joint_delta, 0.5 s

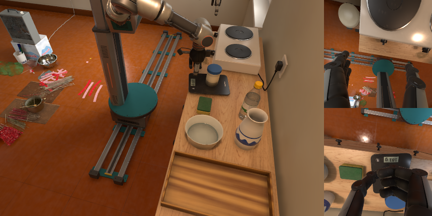R joints -31 129 8 100 -58 59 99, 491 -434 126, 0 0 -100, -11 99 0, 0, tips 0 2 143, 23 8 110, 0 13 114, -23 9 110. L joints 96 29 -81 78 -87 103 -40, 589 149 215, 0 0 -100, 0 -100 0, 126, tips 0 76 145, 23 -74 147, 0 -74 147, -23 -74 147. Torso joints 611. Base. Camera 456 -1326 809, -10 67 -73, 99 15 0

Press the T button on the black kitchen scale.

R474505500500491475508500t500497501i500502498m500499495r500502498 L500500500499500500499500 B500500500
